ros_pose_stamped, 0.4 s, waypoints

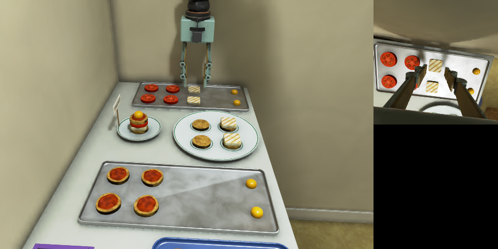R 614 -684 56, -1 2 -100, -100 0 1, 63. Camera 621 340 521, 2 -83 -55, -100 -4 3
pose: {position: {x: 0.6135, y: -0.6842, z: 0.0564}, orientation: {x: -0.708, y: 0.706, z: 0.012, w: 0.005}}
gripper: {position: 0.0632}

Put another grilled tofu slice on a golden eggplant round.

pose: {position: {x: 0.6174, y: -0.6927, z: 0.0504}, orientation: {x: -0.708, y: 0.706, z: 0.000, w: 0.001}}
